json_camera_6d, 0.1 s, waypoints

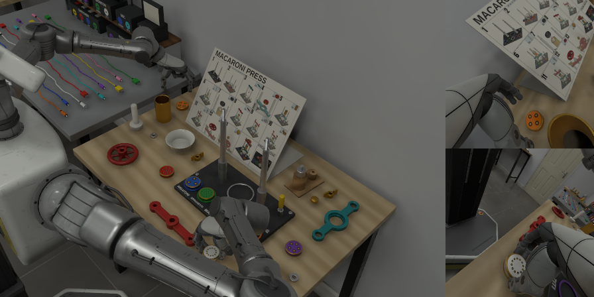R -33 288 1311, -1 74 67, -83 -38 41, 41, tips 13 19 134, 26 76 136, 7 76 135, -11 47 60. L -173 -227 1766, -2 75 66, -98 12 -16, 77, tips 11 -4 134, 26 -97 135, 7 -98 135, -11 -43 71. Base. Camera 1869, 2 -74 -67
{"right": {"position": [-0.033, 0.288, 1.311], "rotation": [-0.558, 0.550, -0.622, -0.830, -0.381, 0.408], "gripper": 0.041, "thumb": [0.013, 0.019, 0.134], "index": [0.026, 0.076, 0.136], "middle": [0.007, 0.076, 0.135], "ring": [-0.011, 0.047, 0.060]}, "left": {"position": [-0.173, -0.227, 1.766], "rotation": [0.201, 0.650, -0.733, -0.979, 0.120, -0.162], "gripper": 0.077, "thumb": [0.011, -0.004, 0.134], "index": [0.026, -0.097, 0.135], "middle": [0.007, -0.098, 0.135], "ring": [-0.011, -0.043, 0.071]}, "base": [0.000, 0.000, 0.000]}

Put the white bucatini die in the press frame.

{"right": {"position": [-0.033, 0.289, 1.310], "rotation": [-0.569, 0.543, -0.618, -0.822, -0.394, 0.411], "gripper": 0.027, "thumb": [0.015, 0.042, 0.130], "index": [0.025, 0.065, 0.133], "middle": [0.007, 0.066, 0.132], "ring": [-0.012, 0.047, 0.060]}, "left": {"position": [-0.156, -0.200, 1.798], "rotation": [0.161, 0.667, -0.728, -0.987, 0.096, -0.131], "gripper": 0.078, "thumb": [0.011, -0.004, 0.134], "index": [0.025, -0.098, 0.135], "middle": [0.007, -0.098, 0.135], "ring": [-0.011, -0.043, 0.071]}, "base": [0.000, 0.000, 0.001]}
